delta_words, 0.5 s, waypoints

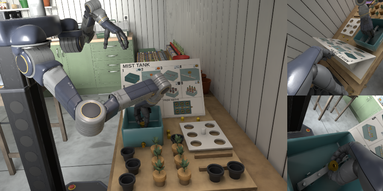R -34 493 913, 1 100 0, -59 1 81, 25, tips 15 27 124, 24 68 125, 7 67 126, -10 40 66, -21 39 60. L -167 199 1230, 0 100 0, -92 0 40, 96, tips 15 12 123, 21 -106 124, 4 -106 125, -13 -107 122, -28 -104 102. Base. Camera 560, -2 37 93, 100 6 0

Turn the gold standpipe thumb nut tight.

R left 1 near 1 tipaway 0 close 18t501513497i499493498m499493497r500500496l501501495 L near 1 B500500500
